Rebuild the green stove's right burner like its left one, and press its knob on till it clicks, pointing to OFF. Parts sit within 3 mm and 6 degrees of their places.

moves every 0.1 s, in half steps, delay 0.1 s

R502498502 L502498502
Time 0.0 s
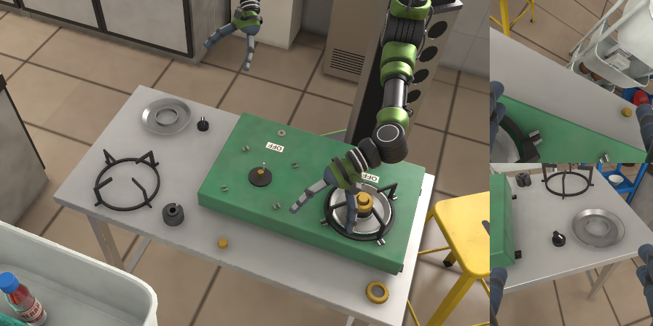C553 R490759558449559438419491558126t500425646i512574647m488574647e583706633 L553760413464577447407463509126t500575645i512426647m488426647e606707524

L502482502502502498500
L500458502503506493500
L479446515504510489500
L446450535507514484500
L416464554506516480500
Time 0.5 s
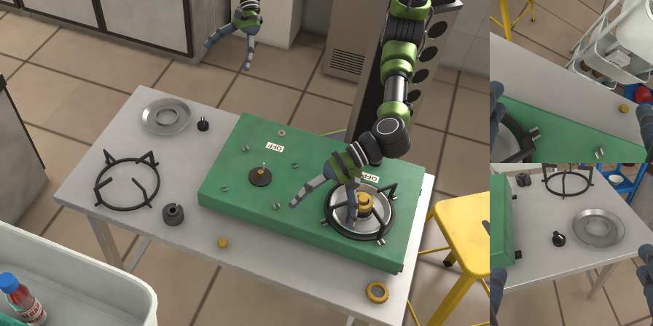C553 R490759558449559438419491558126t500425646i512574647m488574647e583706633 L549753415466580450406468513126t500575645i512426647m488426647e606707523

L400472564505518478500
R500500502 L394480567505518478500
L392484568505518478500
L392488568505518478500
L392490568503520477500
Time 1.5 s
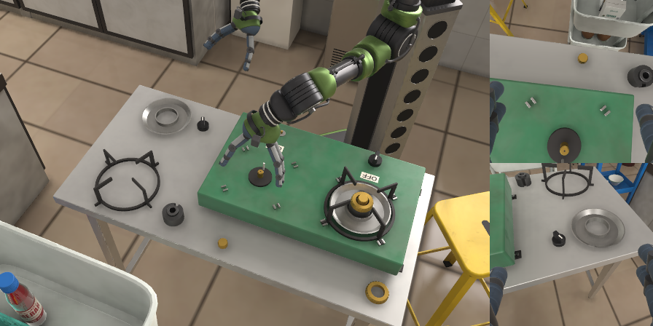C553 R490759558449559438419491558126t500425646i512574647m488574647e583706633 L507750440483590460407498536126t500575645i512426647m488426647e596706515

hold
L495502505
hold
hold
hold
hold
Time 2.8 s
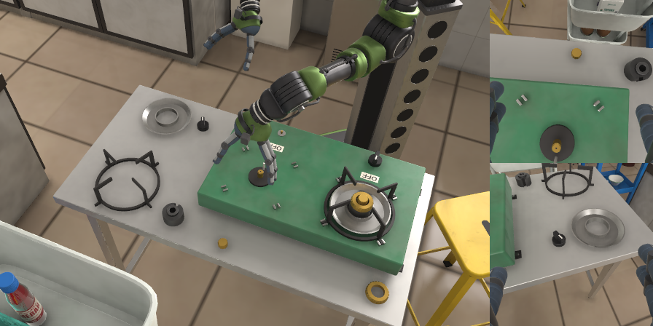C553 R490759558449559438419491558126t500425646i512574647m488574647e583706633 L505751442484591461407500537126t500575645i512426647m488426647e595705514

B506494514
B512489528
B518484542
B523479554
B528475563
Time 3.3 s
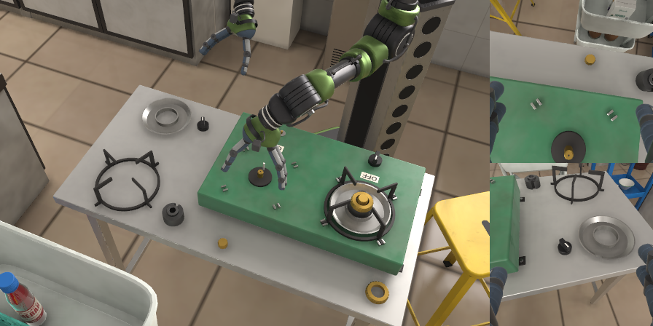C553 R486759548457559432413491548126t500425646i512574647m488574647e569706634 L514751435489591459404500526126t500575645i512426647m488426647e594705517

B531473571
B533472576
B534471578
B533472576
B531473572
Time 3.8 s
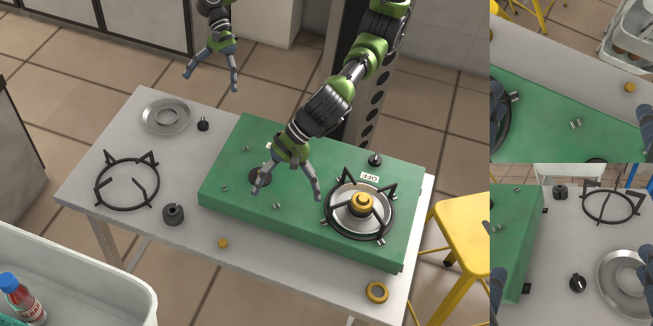C553 R478759524477559423403491523126t500425646i512574647m488574647e535706629 L535751422500591458400500500126t500575645i512426647m488426647e591705523

B528476565
B524479556
B519483544
B513487531
B507493517
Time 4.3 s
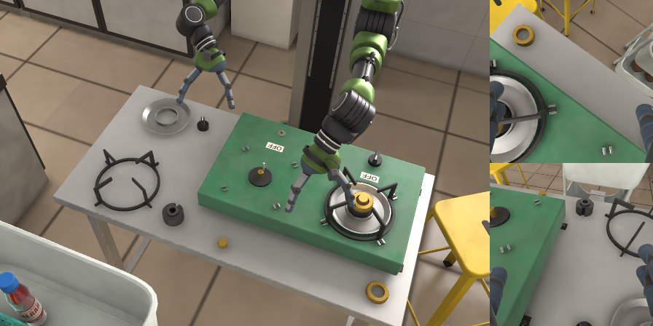C553 R476759506491559420400491504126t500425646i512574647m488574647e514706620 L552751417508591459402500481126t500575645i512426647m488426647e589705526

hold
hold
hold
hold
hold
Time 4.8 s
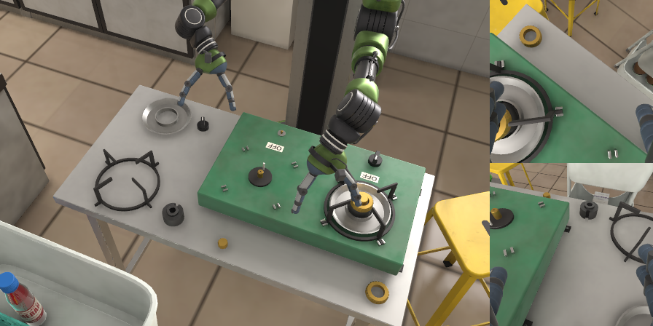C553 R478759505492559420400491503126t500425646i512574647m488574647e513706619 L554751417508591459402500480126t500575645i512426647m488426647e589705526

hold
hold
hold
hold
hold
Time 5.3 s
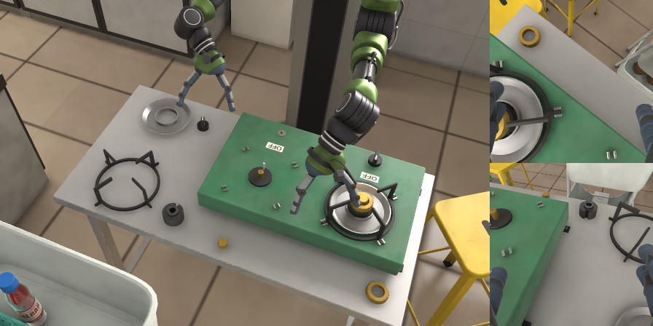C553 R477759505492559420400491503126t500425646i512574647m488574647e513706619 L553751416508591459402500480126t500575645i512426647m488426647e588705526

hold
hold
hold
R500498502
Re500506500 Le500506498
Re500512502 Le500512498
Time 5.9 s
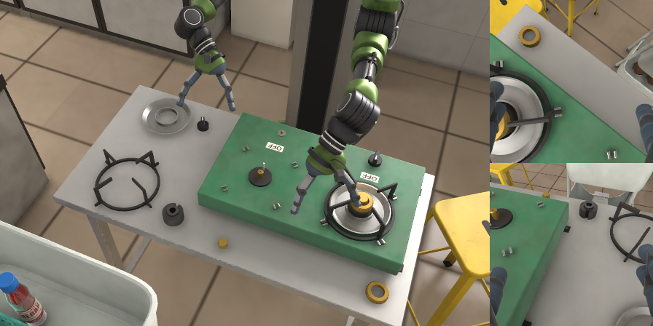C553 R477759505492559420400491503126t500425646i512574647m488574647e513706619 L553751416508591459402500480126t500575645i512426647m488426647e588705526

Re502518502 L501496504e500518498
Re502524502 L500496502e499524496
Re503528503 L500496502e499528496
Re503534503 Le499534494
R500496502e503538503 Le499536494
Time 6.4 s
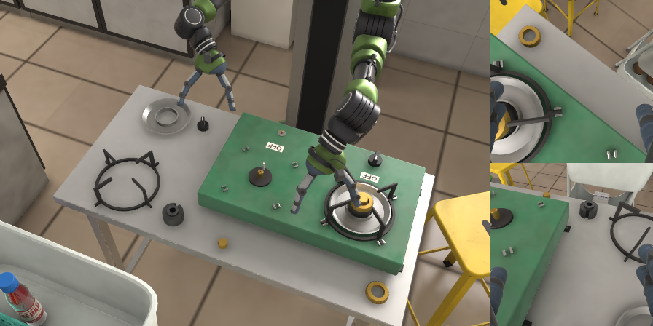C553 R477759505492559420400491503126t500425646i512574647m488574647e513711620 L553751416508591459402500480126t500575645i512426647m488426647e588711526

R500496502e503542503 Le498540492
Re502546502 Le498544490
Re500550502 Le497548488
Re500552500 Le497550486
Re500552500 Le496550484
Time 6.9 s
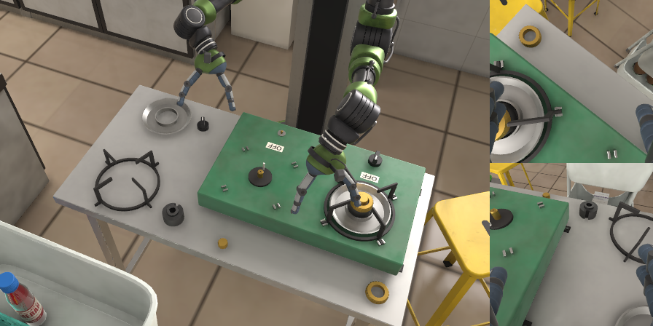C553 R477759505492559420400491503126t500425646i512574647m488574647e514721621 L553751416508591459402500480126t500575645i512426647m488426647e588720524

Re500552498 Le496548484
Re498552498 Le496548484
Re497552497 Le496548482
Re497552495 Le496548481
Re496552493 Le493546479
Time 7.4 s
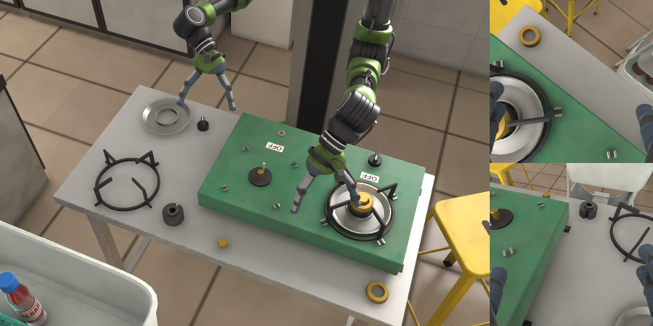C553 R477759505492559420400491503126t500425646i512574647m488574647e514732621 L553751416508591459402500480126t500575645i512426647m488426647e587731521

Re494552493 Le493546479
Re494552491 Le493546479
R500500502e494554491 L500498502e493546477
Re491554490 Le492546475
Re491554488 Le492546475
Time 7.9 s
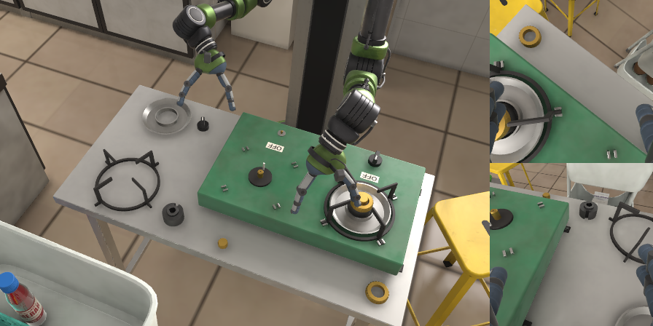C553 R477759505492559420400491503126t500425646i512574647m488574647e513744619 L553751416508591459402500480126t500575645i512426647m488426647e586741517

R500500502e491548488 Le493538477
Re491540490 L500498502e494532481
Re494530491 L500500502e496524484
R500500502e494524493 Le497520486
Re496520493
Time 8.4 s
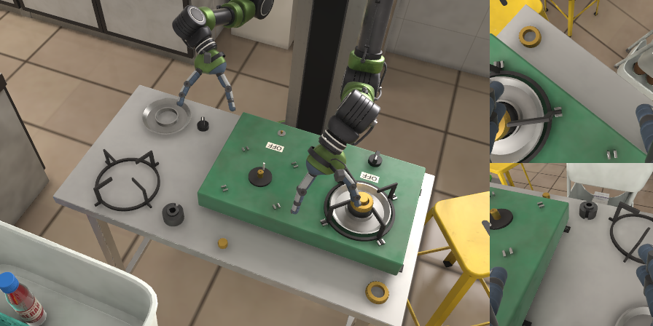C553 R477759505492559420400491503126t500425646i512574647m488574647e511752617 L553751416508591459402500480126t500575645i512426647m488426647e585748513

hold
hold
hold
R485506514506506499500t500501500i500499500m500499500
R467514526514514499500t500510500i500490500m500490500
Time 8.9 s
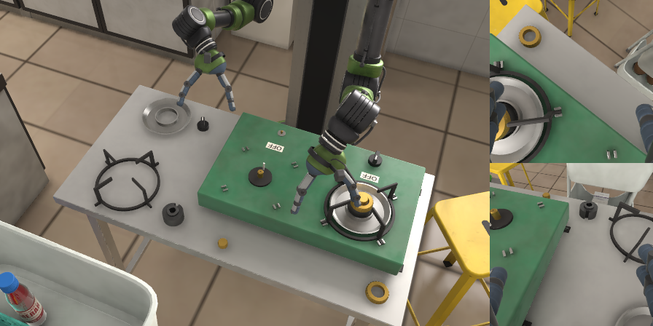C553 R477759505492559420400491503126t500425646i512574647m488574647e511754617 L553751416508591459402500480126t500575645i512426647m488426647e584749512

R453518535522524497500t500512500i500488500m500488500
R449520538528530496500t500511499i500489499m500489499
R451520536530532495500t500503500i500501500m500501500
R451522536531534493500t500511501i500492501m500492501
R452524534531534491500t500503500i500496500m500496500
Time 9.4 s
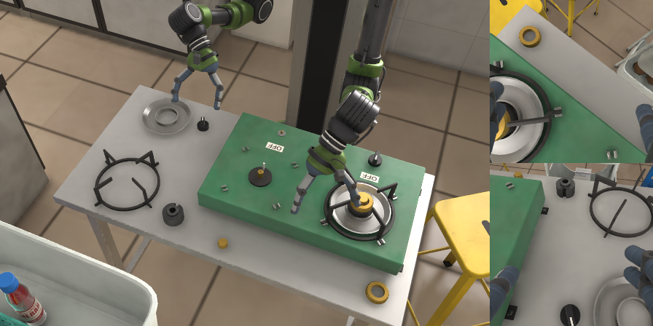C553 R467763512480573434402492520108t500438646i512563647m488563647e510754615 L553751416508591459402500480126t500575645i512426647m488426647e585749512

R452526534530534489500t500502499i500497499m500497499
R452526534528534487500t500504500i500498500m500498500
R452528534527534485500t500520500i500486501m500486501
R452530534527536484500t500499500i500499500m500499500
R454532533525536482500i500503499m500503499
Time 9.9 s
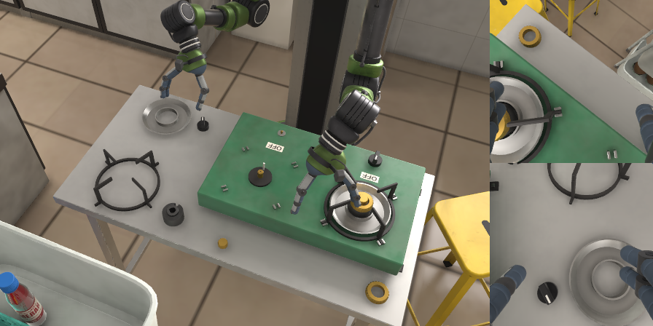C553 R456770520474587458410494543081t500453646i512551648m488551648e506754610 L553751416508591459402500480126t500575645i512426647m488426647e585749512

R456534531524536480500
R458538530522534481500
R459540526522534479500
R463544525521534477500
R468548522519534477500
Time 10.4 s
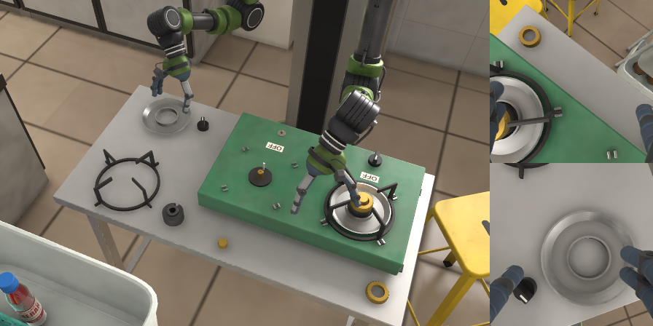C553 R447778526480596480423497564097t500442646i512556646m488556646e501754605 L553751416508591459402500480126t500575645i512426647m488426647e585749512

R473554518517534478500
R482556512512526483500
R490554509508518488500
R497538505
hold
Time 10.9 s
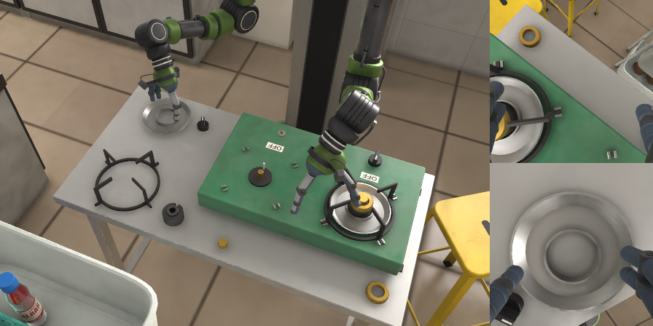C553 R442790529491599493437500578097t500442646i512557646m488557646e499754603 L553751416508591459402500480126t500575645i512426647m488426647e585749512

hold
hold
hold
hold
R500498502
